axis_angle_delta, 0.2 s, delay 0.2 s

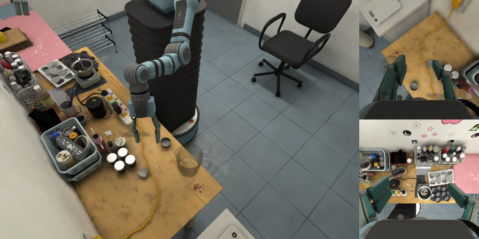R 611 -212 533, 34 0 -94, 0 -100 0, 120. L 507 528 324, 24 41 -88, 80 -59 -6, 62. Camera 668 895 976, -38 -44 -82, -76 65 0

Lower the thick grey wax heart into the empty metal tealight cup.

right position: 0.0 0.0 0.0; rotation: 0.42 0.88 0.22 0.1
left position: 5.4 -3.2 0.1; rotation: 0.20 0.07 -0.98 6.3
